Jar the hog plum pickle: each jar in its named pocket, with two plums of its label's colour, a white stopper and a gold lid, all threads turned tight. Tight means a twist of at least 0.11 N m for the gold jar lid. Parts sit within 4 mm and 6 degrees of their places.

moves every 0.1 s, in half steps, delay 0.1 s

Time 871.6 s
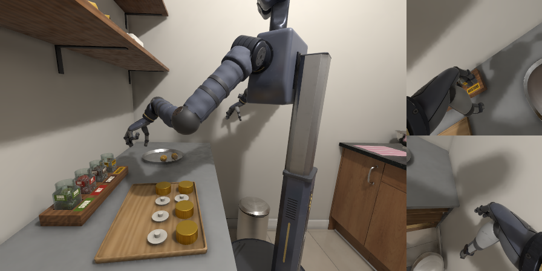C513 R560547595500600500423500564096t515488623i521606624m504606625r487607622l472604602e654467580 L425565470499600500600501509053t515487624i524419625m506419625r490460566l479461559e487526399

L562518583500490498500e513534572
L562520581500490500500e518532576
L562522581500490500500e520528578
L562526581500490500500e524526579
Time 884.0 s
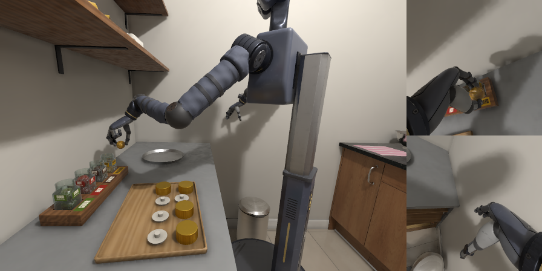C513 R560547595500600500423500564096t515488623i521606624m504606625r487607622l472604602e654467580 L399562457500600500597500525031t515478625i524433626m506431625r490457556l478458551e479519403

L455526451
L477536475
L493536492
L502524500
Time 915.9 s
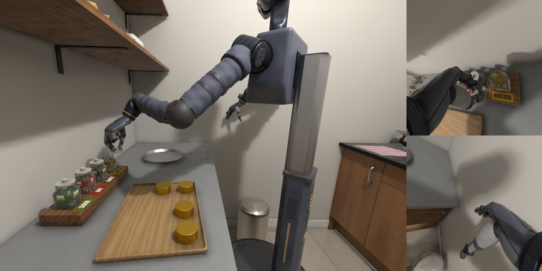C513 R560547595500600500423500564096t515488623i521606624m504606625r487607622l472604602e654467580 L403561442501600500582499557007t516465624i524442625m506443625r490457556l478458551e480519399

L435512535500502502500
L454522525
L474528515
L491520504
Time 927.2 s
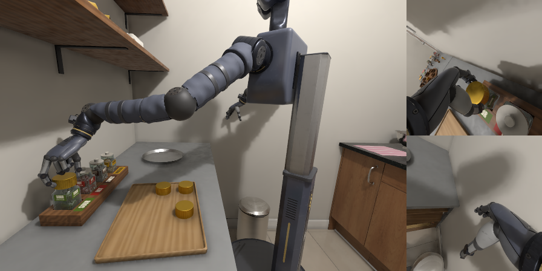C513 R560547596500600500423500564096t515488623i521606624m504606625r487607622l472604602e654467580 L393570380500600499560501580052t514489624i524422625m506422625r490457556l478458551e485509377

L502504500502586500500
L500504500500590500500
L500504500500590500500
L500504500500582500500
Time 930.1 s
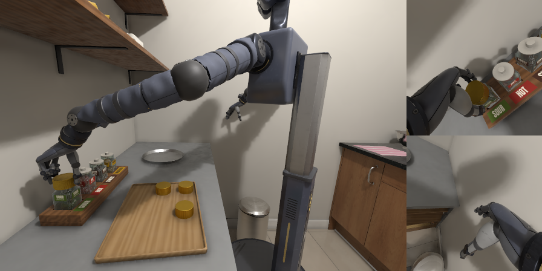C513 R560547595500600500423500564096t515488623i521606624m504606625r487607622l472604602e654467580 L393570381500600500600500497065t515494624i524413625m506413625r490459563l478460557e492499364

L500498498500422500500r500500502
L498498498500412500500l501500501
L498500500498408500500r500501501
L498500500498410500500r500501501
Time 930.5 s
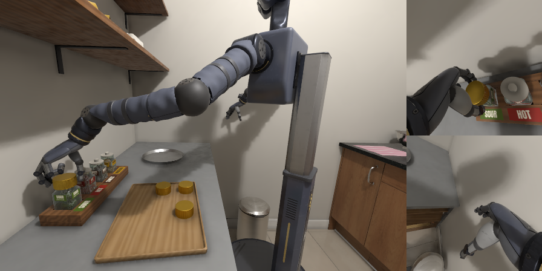C513 R561547595500600500423500564096t515488623i521606624m504606625r487607622l472604602e654467580 L393570380500600501585499553065t515493624i524413625m506413625r490459565l479460559e490509372

L500500500498420500500l500501501
L502500500498434500500
L502500500500462500500
L502500500500486498500
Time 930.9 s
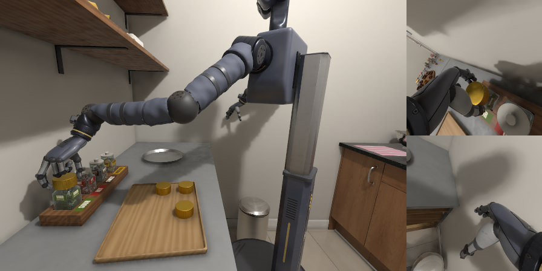C513 R560547595500600500423500564096t515488623i521606624m504606625r487607622l472604602e654467580 L393570381499600500546500589065t515493624i524413625m506413625r490460566l479461560e484513384

hold
hold
L500502500500504500500t500495500i499504500m500504500
Li499505500m500505500
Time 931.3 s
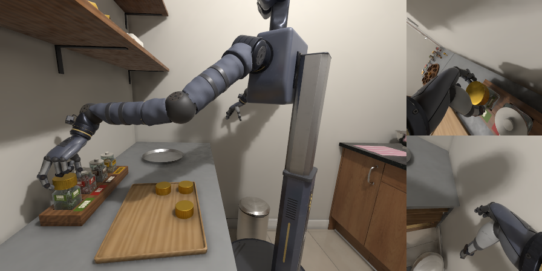C513 R560547595500600500423500564096t515488623i521606624m504606625r487607622l472604602e654467580 L393570380500600500544500590065t515493624i524413625m506413625r490460566l479461560e483513384

Lt500495500m500505500
L500498500500502500500t500501500i500505500m500505500
L500500500500524500500t500501500i500505500m500505500
L500500500500550500500i500505500m500505500
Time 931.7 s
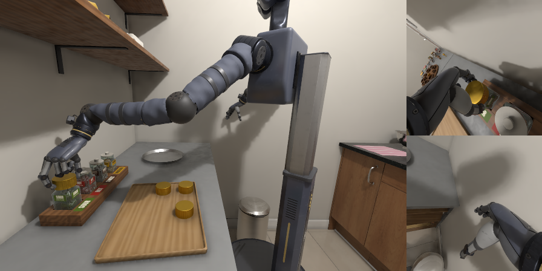C513 R560547595500600500423500564096t515488623i521606624m504606625r487607622l472604602e654467580 L393570381500600500547500588056t515491624i523419625m506419626r490460566l479461560e484513383

L500500498500572500500t500499500i501500500m500501500e535474432
L500500500500586500500t500489500i500503500m500503499r500500499l500499499
L500500500502590500500t501479498i499507499m500507498r500500497l501500497
L500500502502590500500t501473496i499512498m500511497
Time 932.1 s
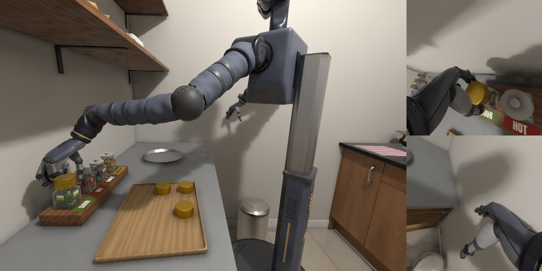C513 R560547595500600500423500563096t515488623i521606624m504606625r487607622l472604602e654467580 L393570380501600499586500550054t515489625i524420626m506421625r490460566l479461559e492506369

L500500502502582500500t501476496i499513498m500512497r500500497l501499497
L500500502502572500500t501475496i499515498m500514497r500500497l501500497
L500500500500566500500e492472490
L500500498500564500500r500500497l500500498
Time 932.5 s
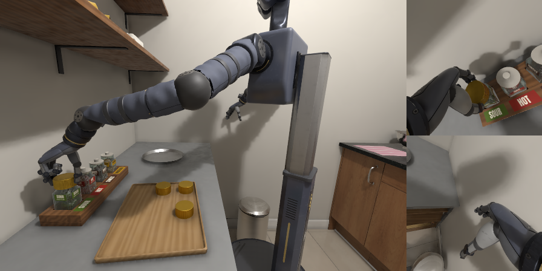C513 R560547595500600500423500564096t515488623i521606624m504606625r487607622l472604602e654467580 L393571381501600500600499494051t515488624i524421625m506422625r491460562l479461555e492499364

L500498498500562500500r500500497l500500498
L502498500500562500500
L502500502500564500500r499499497l500499498
L502500502502556500500
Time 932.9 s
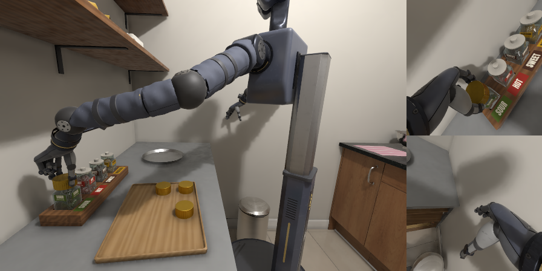C513 R560547595500600500423500564096t515488623i521606624m504606625r487607622l472604602e654467580 L393571380501600500587499451051t515488625i524421625m507422625r491460559l479461553e488503370

L502498502502532500500
hold
Lt503474496m499512497r500498499l500499499
hold
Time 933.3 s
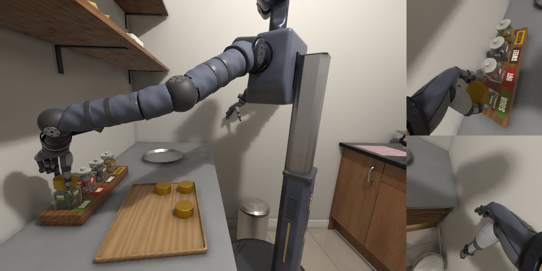C513 R560547595500600500423500564096t515488623i521606624m504606625r487607622l472604602e654467580 L393571381500600501576500434051t515488625i524421625m507422625r490459557l479460552e485503373

hold
hold
L500500500498502500500t501478496i499512498m500510497
L500498500498504500500t500491499i499505499m500504499
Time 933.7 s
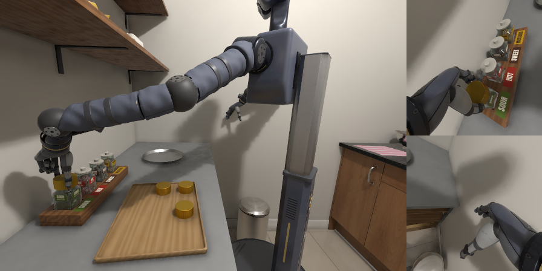C513 R560547595500600500423500564096t515488623i521606624m504606625r487607622l472604602e654467580 L393571381500600500575500434051t515488625i524421625m506422625r490458556l478459551e485503373

L500498500500502500500t500501500i500499500m500499500
L500498500500492500500t500502500i500498500m500498500
L500500498500470500500t500503500i500497500m500497500
L500500498500448500500t500503500i500496500m500496500
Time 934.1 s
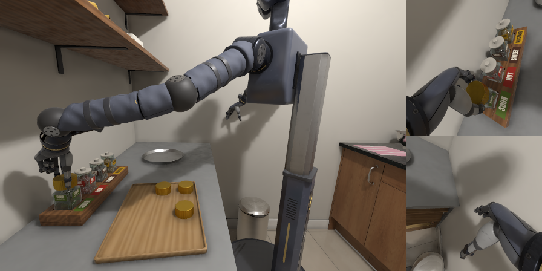C513 R560547595500600500423500564096t515488623i521606624m504606625r487607622l472604602e654467580 L393571381501600500578499437056t515491625i524419625m506420625r490458556l478459551e486503371

L502500500500438500500t500505500i500494500m500493500r500501502l500500502
L502498502500438500500t500502500r500502506l500501503e526476467
L502500502500438500500l501502506e519504486
L500500502502432500500t500499500r500501503e521536505
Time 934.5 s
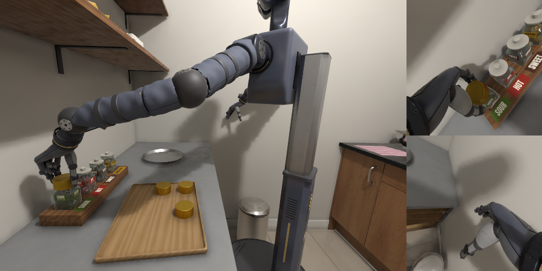C513 R561547595500600500423500564096t515488623i521606624m504606625r487607622l472604602e654467580 L393570380501600499597499476066t515495625i524414625m506414625r490459560l478459553e492500364

L500502500502428500500r500500502l500500503e517548518
L498500498500420502500t500499500r500500502l500500502
L498498498498414502500l500500502
L498498498498410500500r500500502l501501502
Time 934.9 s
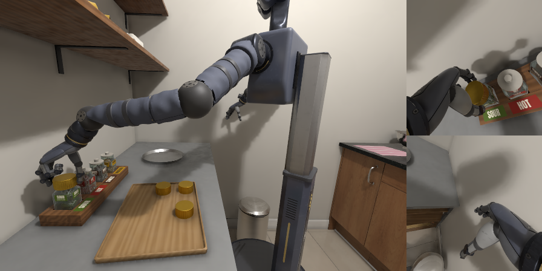C513 R560547595500600500423500564096t515488623i521606624m504606625r487607622l472604602e654467580 L393571381500600500595500531065t515494624i524413625m506413625r490460563l478460558e494510370

L498500500500408500500r500500502l500500501
L500502500500414500500r500500502l500500501
L502502500498426498500
L502500500498450498500
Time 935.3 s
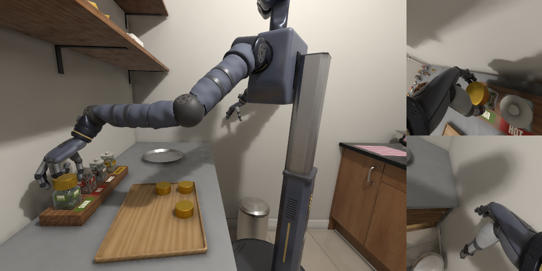C513 R560547595500600500423500564096t515488623i521606624m504606625r487607622l472604602e654467580 L393570380499600500558500582065t515493624i524413625m506413625r490460566l478461559e486516384

L502498500498478498500
L502500500
L500500500500500500500
hold
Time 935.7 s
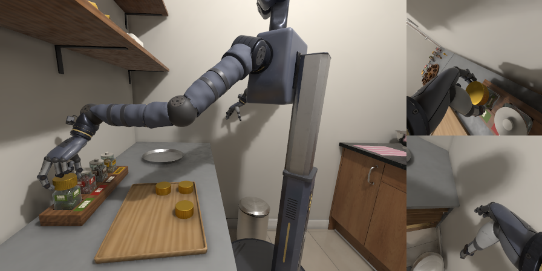C513 R560547595500600500423500564096t515488623i521606624m504606625r487607622l472604602e654467580 L393570380500600500544500590065t515493624i524413625m506413625r490460566l478461560e484516387

Li500501500m500501500
L500500500t500495500i500505500m500505500
L500500500500504500500
Li500505500m500505500
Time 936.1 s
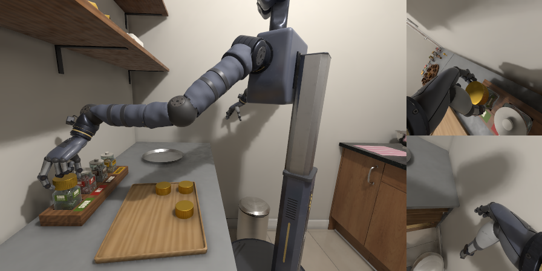C513 R560547595500600500423500564096t515488623i521606624m504606625r487607622l472604602e654467580 L393571381500600500545500589058t515490625i524417625m506417625r490460566l478461560e484516387

L500498498500498500500t500501500i500505500m501505500
L500500498500512500500t500501500i500505500m501505500
L500500500500540500500i500505500m500505500
L500500500500566500500t500494500i500501500m500501500
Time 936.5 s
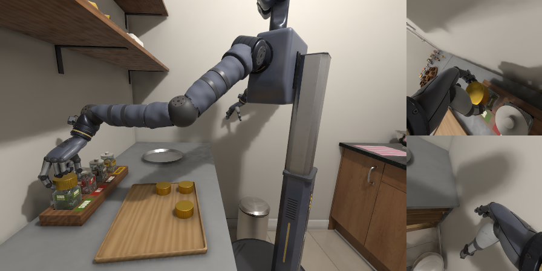C513 R560547595500600500423500564096t515488623i521606624m504606625r487607622l472604602e654467580 L393570380500600499556500583056t515492624i524421625m507421626r490460566l478461560e486516383

L502500500502582500500t500484499i499505500m500505499r500500498l501500498e540476429
L502500500502572500500t501474497i499509499m500509498r500500497
L500500500500550500500t501474496i499512498m500511497l501500497
L500500502500536500500t501474495i499515497m500514496r500500497
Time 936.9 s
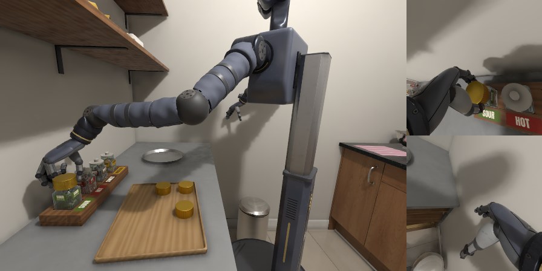C513 R561547595500600500423500564096t515488623i521606624m504606625r487607622l472604602e654467580 L393571380500600500589500546052t516488625i524421626m506421626r490460563l479461558e493511372

L500500502500532500500r500500497l501500497
L500500500500530500500
L500500498502530500500r500500497l500500498
L502500498502540500500i498513498l500500498
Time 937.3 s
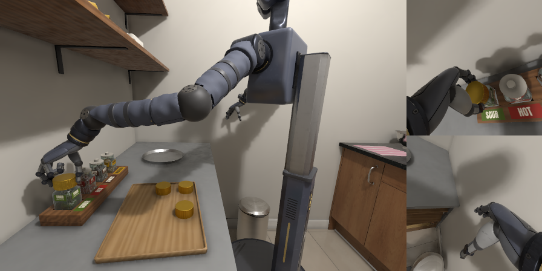C513 R560547595500600500423500564096t515488623i521606624m504606625r487607622l472604602e654467580 L393571381500600500597500524052t516489624i524422625m506422625r490460560l479461555e494508368

L502500500500556498500
L502500500500566498500r500499498l500499498
L500500500500568500500e487476495
L500500498500566500500
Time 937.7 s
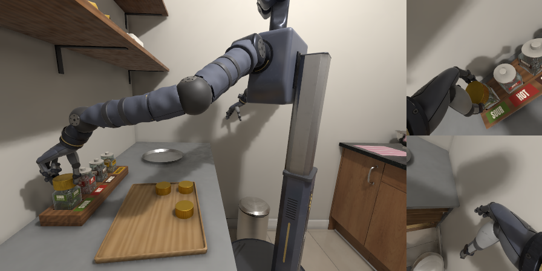C513 R560547595500600500423500564096t515488623i521606624m504606625r487607622l472604602e654467580 L393571381500600500598500479052t516489624i524422625m506422625r490459558l479460552e493503366

L500500498500564500500t500474496r499499498l500499499
L502500500500564500500
L502500502500558500500
L500500502500534500500r500498499l500499499
